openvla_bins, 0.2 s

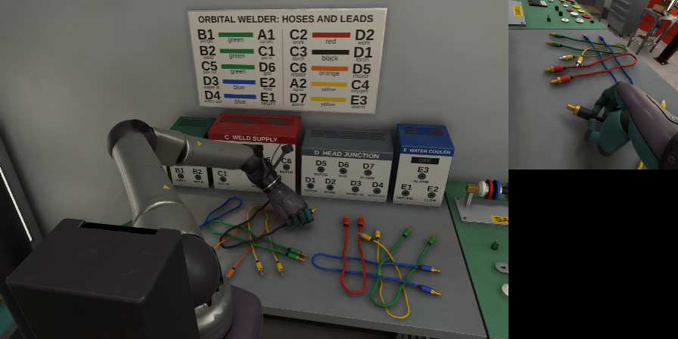R 140 141 1171, 38 64 67, 55 42 -72, 0, tips 18 35 106, 19 56 107, 7 44 67, -10 41 60, -21 40 54. Base. Camera 761, -5 -85 -53

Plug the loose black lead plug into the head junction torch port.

128 128 128 128 128 128 0 128 128 128 128 128 128 128 128 128 128 128 128 128 128 128 128 128 128
